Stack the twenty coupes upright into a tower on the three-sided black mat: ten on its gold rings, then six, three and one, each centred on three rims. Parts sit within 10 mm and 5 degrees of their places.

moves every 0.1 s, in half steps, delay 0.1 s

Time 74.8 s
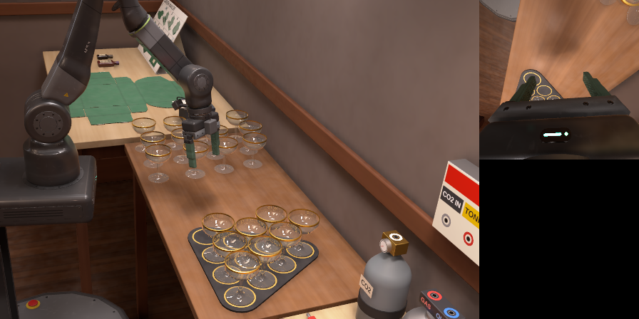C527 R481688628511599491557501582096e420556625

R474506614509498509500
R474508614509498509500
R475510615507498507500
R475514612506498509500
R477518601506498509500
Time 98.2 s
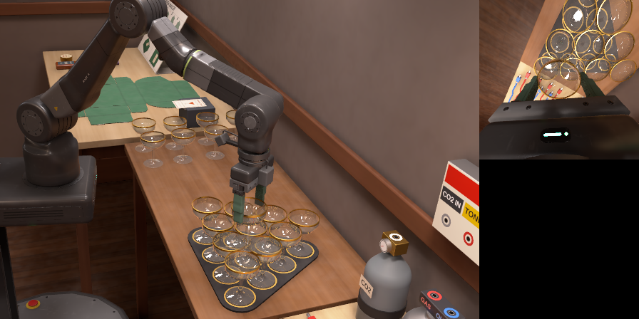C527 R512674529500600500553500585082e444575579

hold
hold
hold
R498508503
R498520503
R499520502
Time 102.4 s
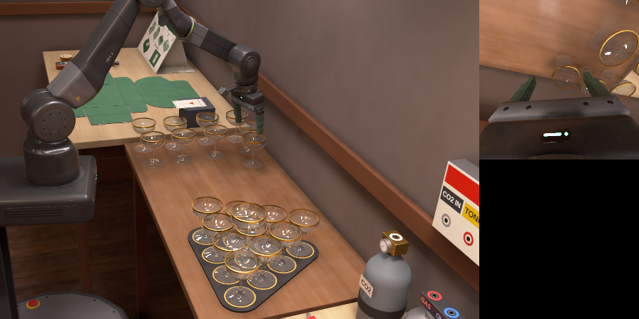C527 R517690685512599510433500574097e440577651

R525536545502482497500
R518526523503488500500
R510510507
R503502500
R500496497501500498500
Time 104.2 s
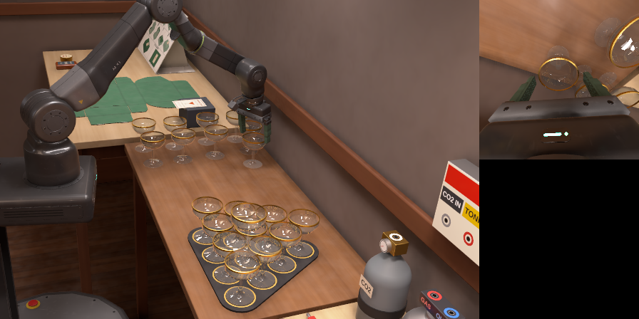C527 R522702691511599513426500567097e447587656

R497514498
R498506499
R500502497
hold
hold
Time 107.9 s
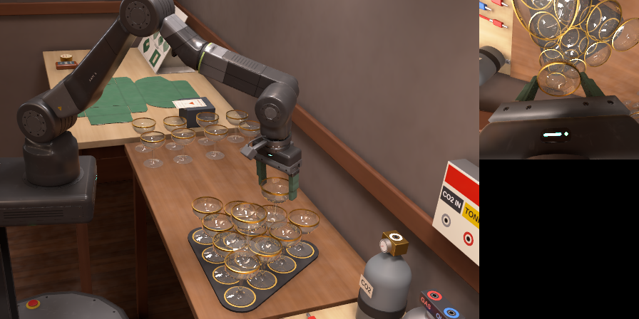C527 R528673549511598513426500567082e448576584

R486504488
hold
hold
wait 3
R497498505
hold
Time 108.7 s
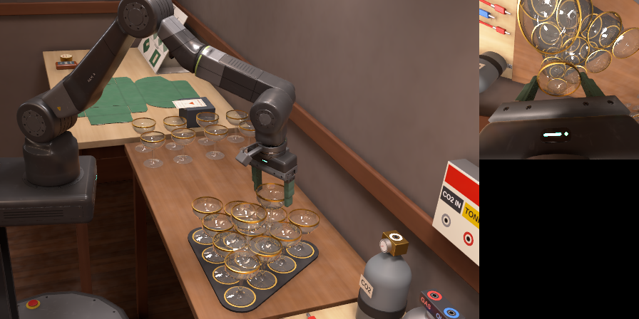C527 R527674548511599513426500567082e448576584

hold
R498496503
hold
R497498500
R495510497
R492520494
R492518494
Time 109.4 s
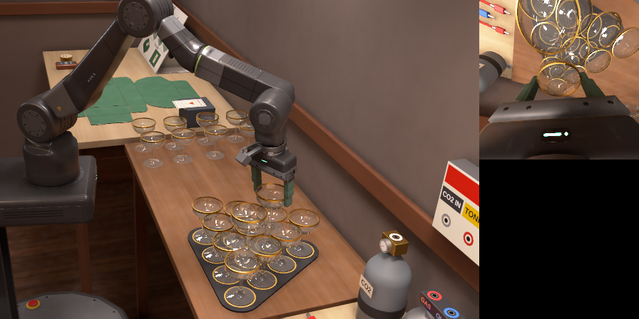C527 R527675548511599513426500567082e448577583

R492510497498500499515
R496504499
hold
hold
hold
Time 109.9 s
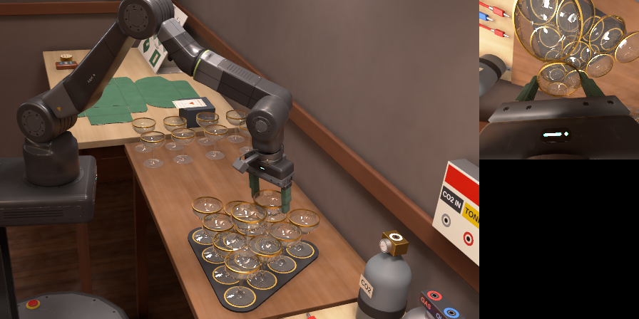C527 R526678547512599512426500567096e448577583

hold
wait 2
R499478502
R497458505
R491436516
R484428533
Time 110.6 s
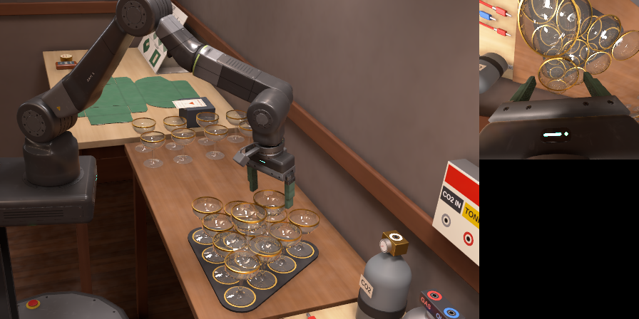C527 R525670548512599512426500567097e445574585

R472438561500506500500
R460460587500510500500
R453484601499516502500
R452500606498522503500
R452510606498524503500
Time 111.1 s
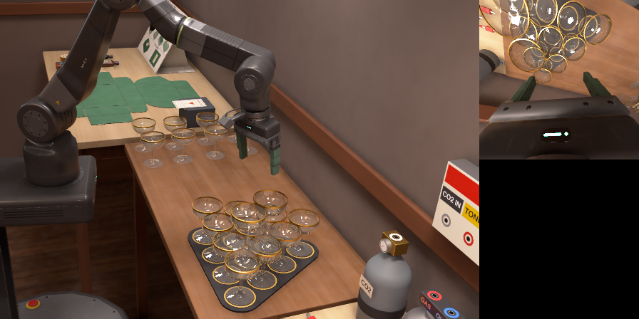C527 R515662573512599509436501577097e432562597

R452516603498524503500
R452520603499524504500
R452522603499522504500
R452524603500522503500
R450522602499524502500
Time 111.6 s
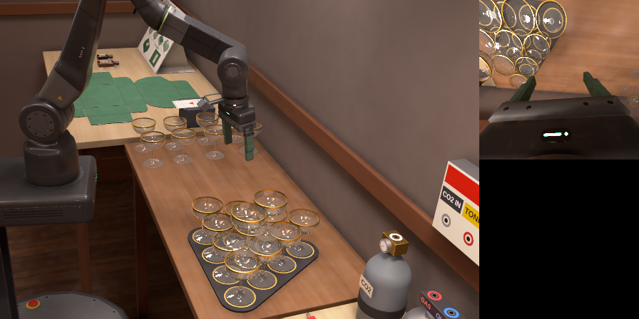C527 R504667598511599506452500588097e422556610

R450522602499524504500
R452522603499524504500
R453524601499524504500
R453524601500524503500
R453524601500524503500
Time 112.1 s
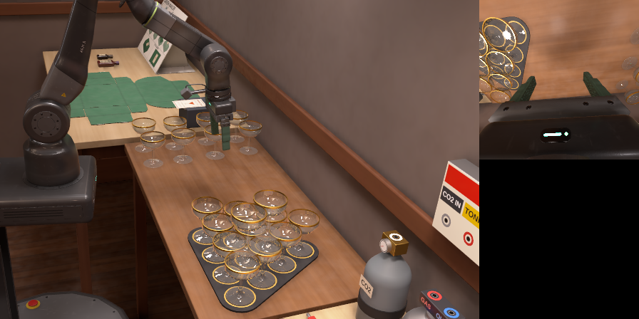C527 R490675628508600502475501597097e417554620

R452522603500524503500
R452522603499524504500
R452524603502524504500
R453524601502524504500
R453524601502524504500
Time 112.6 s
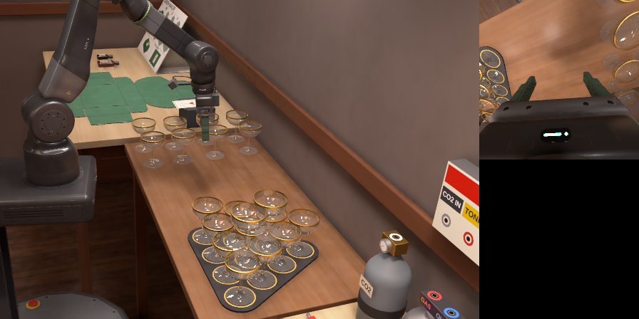C527 R479680653506600500495501600097e414556633

R453524601502522504500
R453526601502522504500
R453528601501524506500
R454532600502524504500
R459534589502522504500
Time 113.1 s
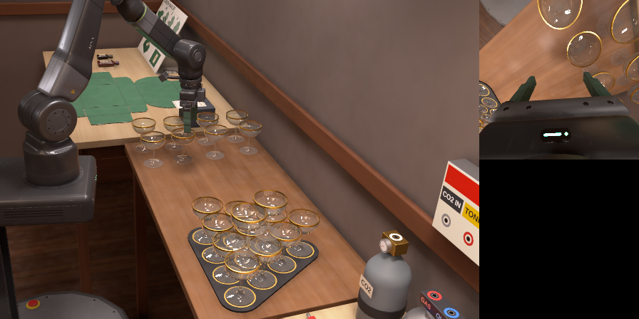C527 R467688680502600499516501599097e413560648

R466536572502520504500
R478532548503514502500
R487526525502508501500
R494514508502504501500
hold
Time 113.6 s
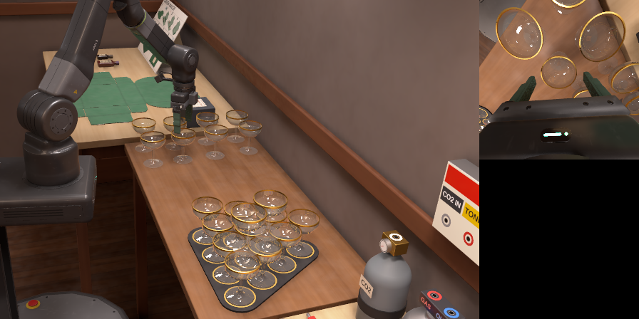C527 R461696692500600500528500596097e414565657

hold
hold
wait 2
R499500494
hold
hold
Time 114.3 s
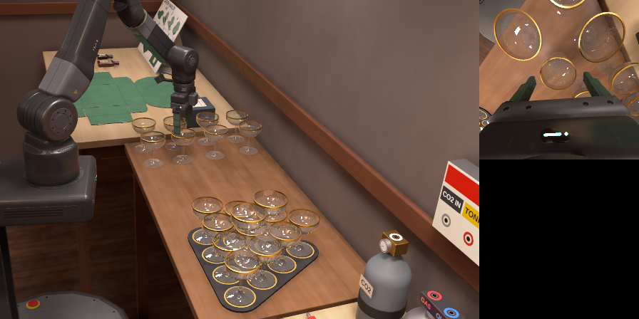C527 R462696692500600500527500596097e415565657

R500498497
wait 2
R500522497
R501542496
R501540496
R500526497500500500480
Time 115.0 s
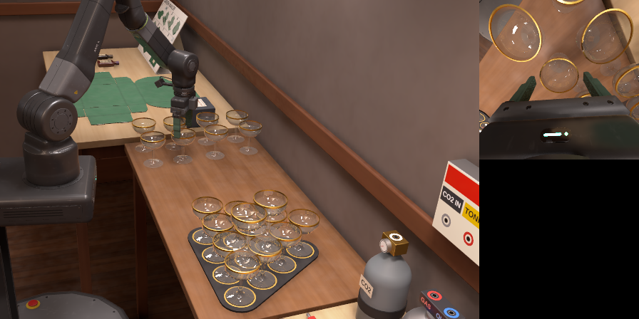C527 R462702692500600500527500596097e417568661

R498514499
R498506499
R500500497
hold
hold
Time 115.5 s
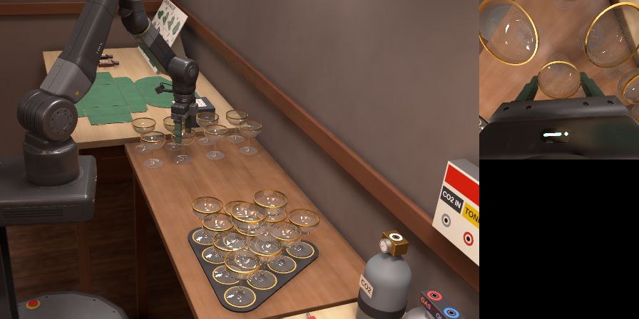C527 R462705692500600500527500596082e418570662

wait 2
R500482497500500500506
R500462493
R504444473501502498500
R509436445
R515440420500504500500
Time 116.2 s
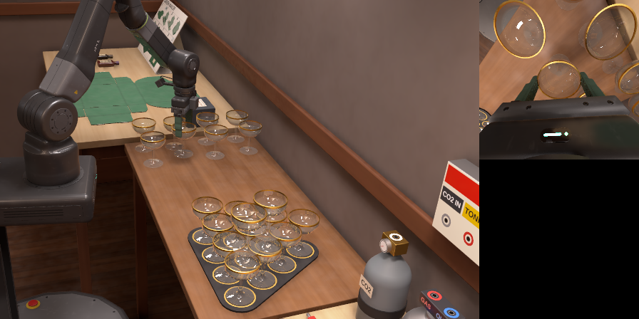C527 R463695686500600500528500596082e415563653

R517450404499506502500
R520460396500506500500
R520466392498504499500
R521470390498504499500
R523472391500506500500
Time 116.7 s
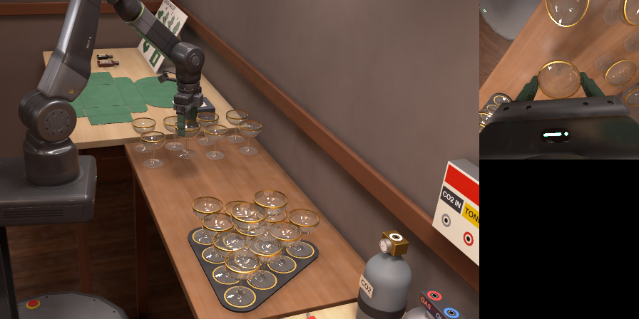C527 R468684659500600500533500595082e412556636

R521474390500506500500
R521476390498504499500
R521476390498504499500
R524476390498506499500
R523476389497506500500
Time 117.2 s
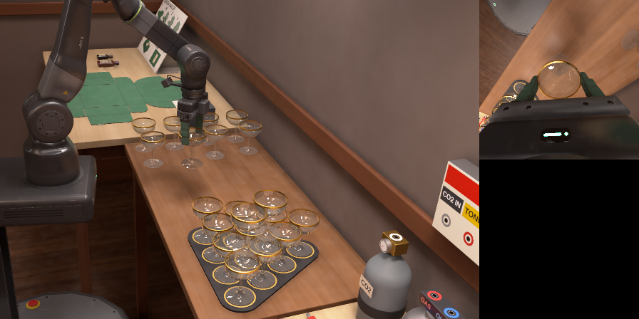C527 R474678630500600501538499593082e410552622

R521476390497506500500
R523474391
R523476391500504500500
R523476391500506500500
R524478390498506499500
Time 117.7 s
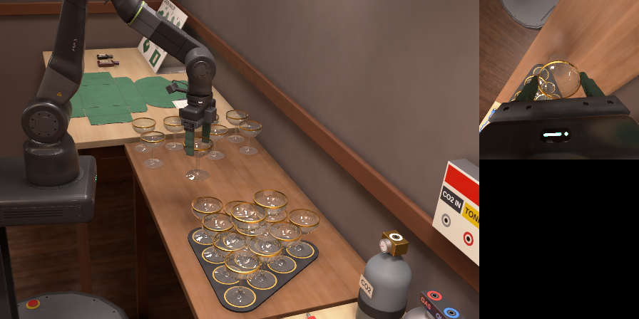C527 R480672601500600501542499591082e411552612

R527480389498506499500
R530482392
R536488393498504499500
R541494394497506500500
R548502397497506500500
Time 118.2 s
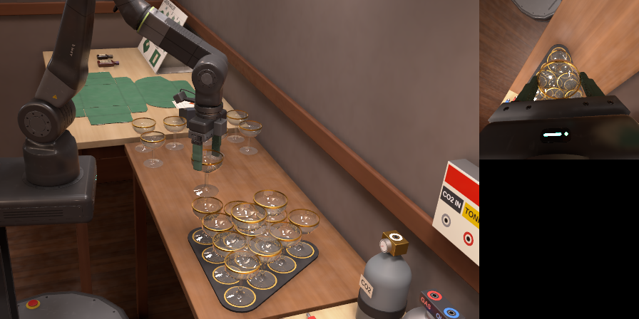C527 R488668572500600500546500589082e419555601

R551510404500506500500
R552518419
R551520435498504499500
R538518456
R526512474498502499500
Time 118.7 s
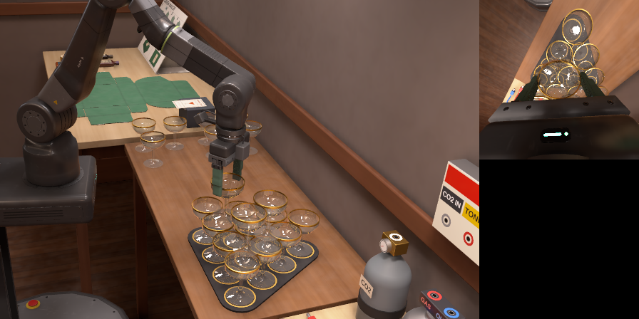C527 R502673551499600500550500587082e434564591

R511506491
hold
hold
hold
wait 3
R497496505
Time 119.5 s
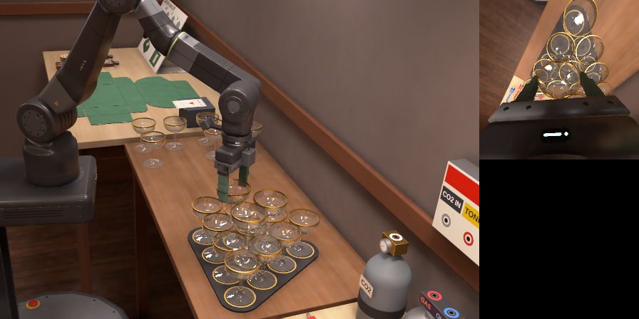C527 R503674550500600500550500587082e435565590

hold
hold
hold
R504510498
R506520495
R506520495
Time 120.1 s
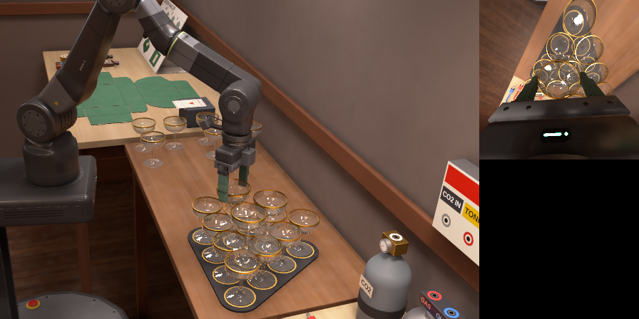C527 R504675550500600500550500587082e437566590

R501512498500500500514
hold
hold
hold
hold
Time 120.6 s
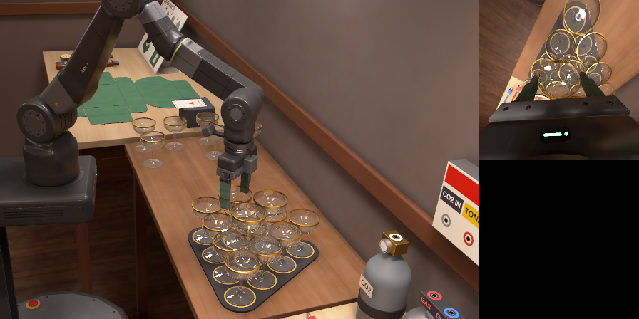C527 R504678550500600500550500587092e438567589

hold
hold
hold
R497480500
R497460505
R489444519
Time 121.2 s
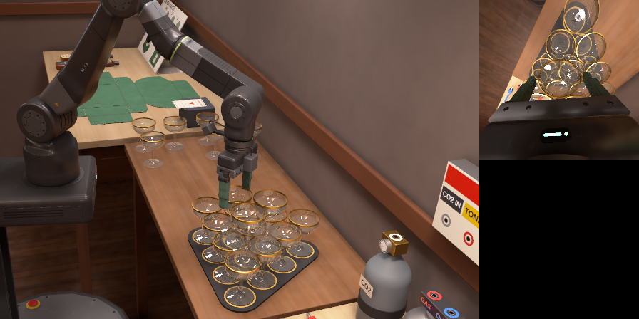C527 R504674550500600500550500587096e436566590

R481444538
R465458566500502500500
R452478589500504500500
R446494601500506500500
R444504603500506500500
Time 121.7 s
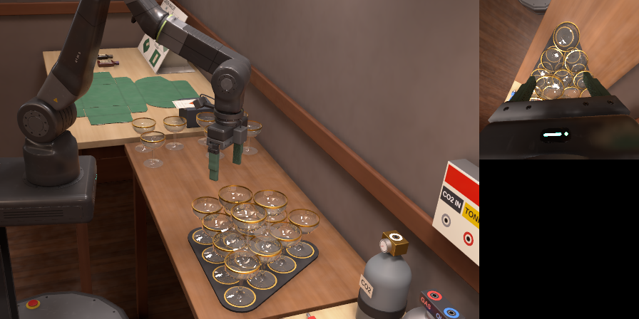C527 R495666568500600500552500585096e423557600

R447512602501506498500
R447518602501506498500
R446520601502508501500
R446522601502508501500
R447522599502508501500
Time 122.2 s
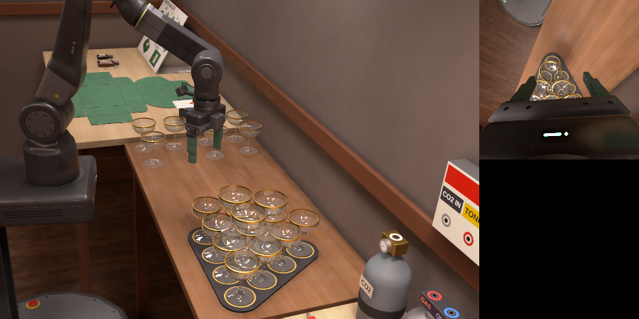C527 R481670595500600500558500582096e412552610

R447520599500506500500
R448520601500506500500
R448522601503508500500
R448522601503508500500
R447522599502506501500
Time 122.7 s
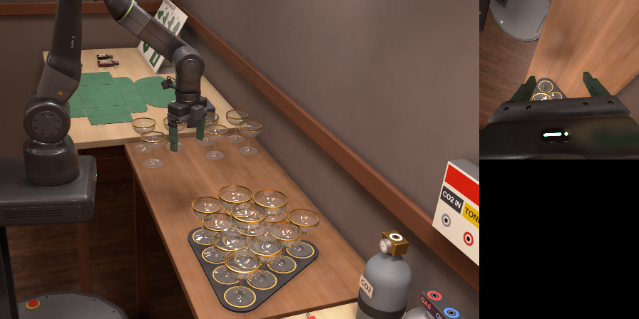C527 R468676622501600500563500577096e404550618

R447522599502506501500
R448522601502508501500
R448520601502508501500
R448520601502508501500
R448524601503506500500
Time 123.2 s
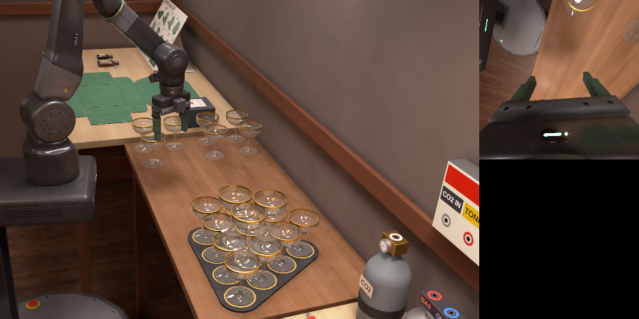C527 R454682649500600499568501573096e401551628

R450526602501506498500
R451526600502508501500
R451530597502508501500
R456534586502506501500
R462534574502504501500
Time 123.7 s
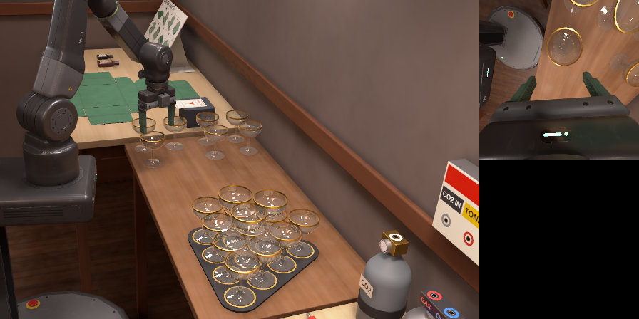C527 R441690675500600499573500568096e400555643

R477532550502504501500
R489528526
R496516509
hold
hold
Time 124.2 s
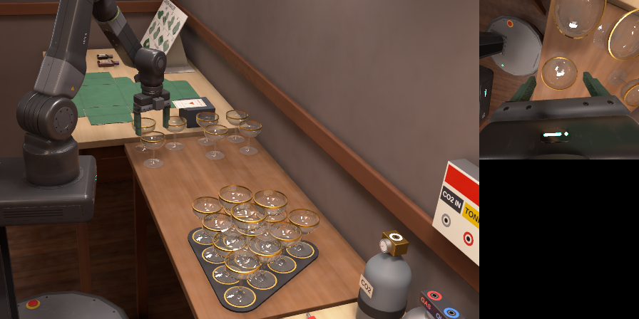C527 R437696682500600500574500567096e401558651

hold
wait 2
R501500496
hold
R501500496
hold
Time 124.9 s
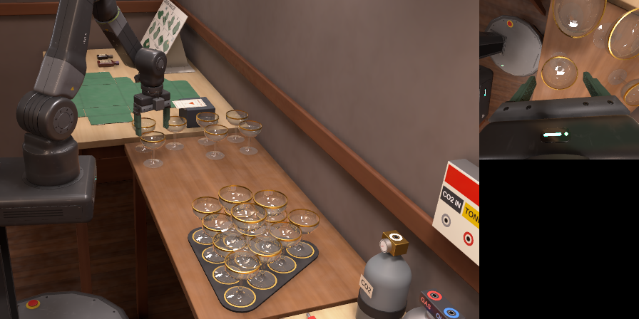C527 R438696682500600500574500567096e401558651

hold
hold
R501522498
R502542497
R501540498
R500526497501502498481
